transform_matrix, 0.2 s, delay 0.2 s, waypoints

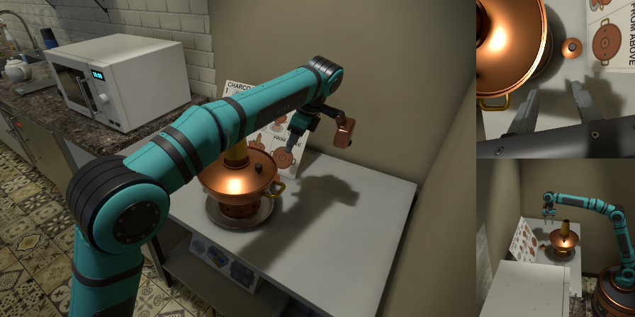R 818 101 210, -14 24 -96, 93 36 -4, 46. Base. Camera 257 -333 666, 51 63 -58, 76 -65 -5
matrix: -0.340 0.930 -0.140 0.818 0.899 0.365 0.243 0.101 0.277 -0.043 -0.960 0.210; gripper: 0.046
base: 0.000 0.000 0.000

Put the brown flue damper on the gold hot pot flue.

matrix: -0.463 0.855 -0.234 0.856 0.778 0.518 0.355 0.152 0.425 -0.017 -0.905 0.125
base: 0.000 0.001 0.000
